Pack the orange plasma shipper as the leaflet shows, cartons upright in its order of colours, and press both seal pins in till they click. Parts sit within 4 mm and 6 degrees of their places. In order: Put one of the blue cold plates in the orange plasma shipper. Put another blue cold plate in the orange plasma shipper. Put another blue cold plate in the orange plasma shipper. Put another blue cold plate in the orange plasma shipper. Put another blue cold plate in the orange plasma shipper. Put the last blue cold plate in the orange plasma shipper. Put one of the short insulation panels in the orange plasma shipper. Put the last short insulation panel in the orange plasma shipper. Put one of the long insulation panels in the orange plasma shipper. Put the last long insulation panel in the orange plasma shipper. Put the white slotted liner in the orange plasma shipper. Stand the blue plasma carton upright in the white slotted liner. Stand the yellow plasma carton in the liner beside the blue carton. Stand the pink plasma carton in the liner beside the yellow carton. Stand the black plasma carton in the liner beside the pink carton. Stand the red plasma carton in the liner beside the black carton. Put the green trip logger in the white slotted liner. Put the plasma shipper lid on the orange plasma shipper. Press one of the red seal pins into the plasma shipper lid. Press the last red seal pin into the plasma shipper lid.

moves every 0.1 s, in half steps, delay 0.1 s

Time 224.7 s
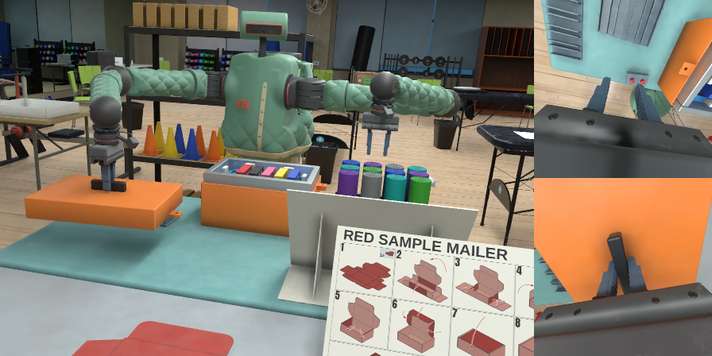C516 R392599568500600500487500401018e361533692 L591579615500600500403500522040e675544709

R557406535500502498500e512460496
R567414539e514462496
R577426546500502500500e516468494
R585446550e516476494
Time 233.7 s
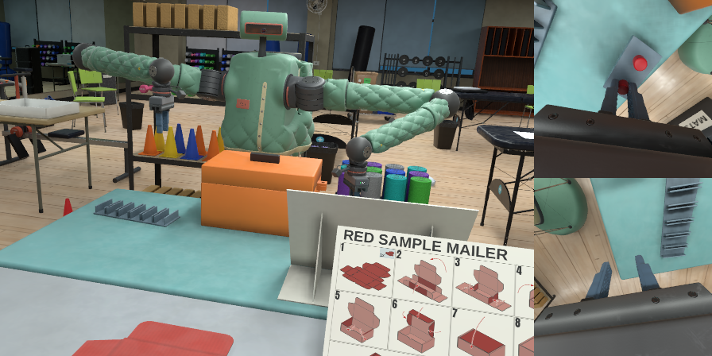C516 R407579674500600500478500402040e312518758 L582633640500600500480500598016e678545716

L490412498500504500500
L480400492500510500500
L472400485500516500500
L470402481500520500500
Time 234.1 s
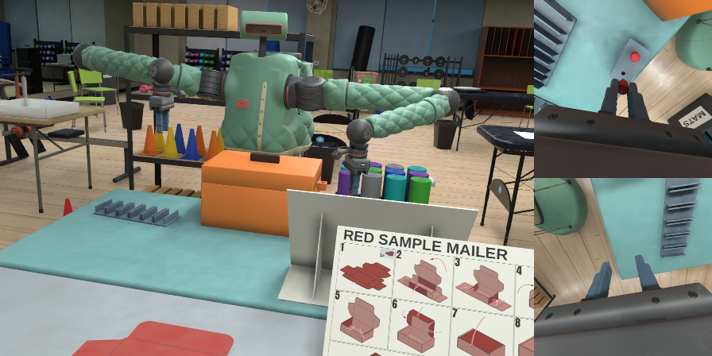C516 R407579674500600500478500402040e312518758 L580617639500600499484501599016e678544716

L470402479500520498500
L468400479500520498500
L466402479500520500500
L456408475500520500500
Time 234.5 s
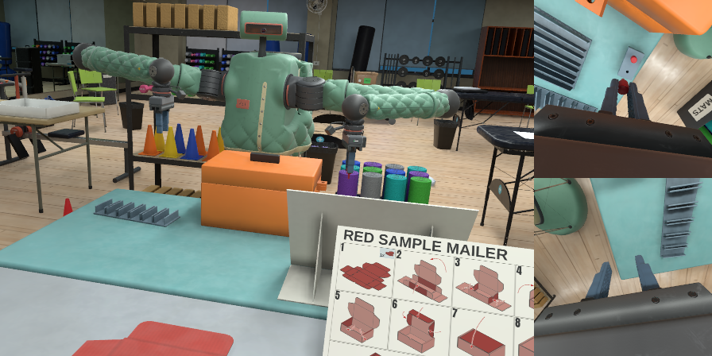C516 R407579674500600500478500402040e312518758 L574596634500600499498501600016e675544709

Re502502494 L447420467500520500500e458502415
L433442457502520500500
L421462446500520500500
L425508453500516498500
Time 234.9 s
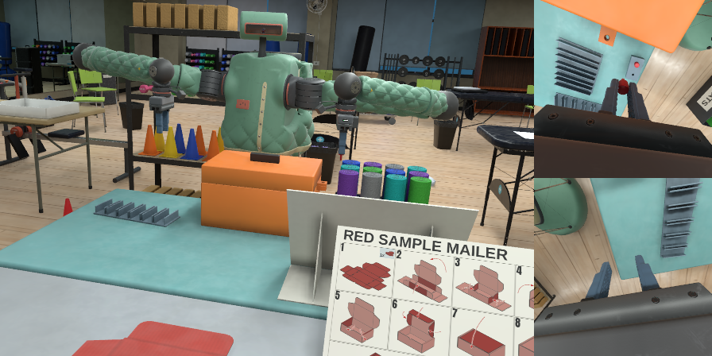C516 R407579674500600500478500402040e312518758 L560579625500600500516500599016e664545688

L443546465498512500500
L468562481
L490564496
L500550504
